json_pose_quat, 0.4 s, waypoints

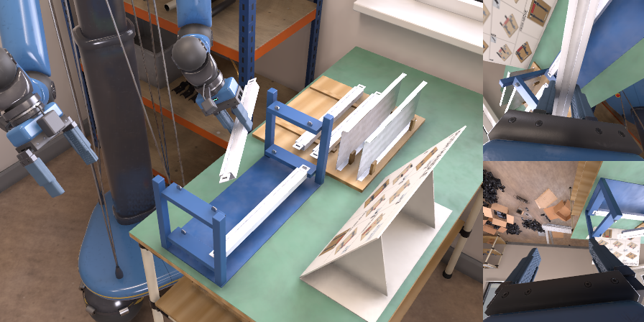R 606 -261 365, 51 31 -80, -64 76 -11, 94. L 474 152 221, 31 41 -86, -53 -68 -51, 32. Camera 1384 -329 1070, -64 34 -68, 46 89 1
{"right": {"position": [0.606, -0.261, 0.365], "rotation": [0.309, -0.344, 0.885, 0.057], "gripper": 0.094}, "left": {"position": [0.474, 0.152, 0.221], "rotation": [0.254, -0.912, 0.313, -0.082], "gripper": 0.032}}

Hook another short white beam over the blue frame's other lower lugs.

{"left": {"position": [0.516, 0.103, 0.134], "rotation": [0.092, -0.890, 0.446, -0.022], "gripper": 0.000}}
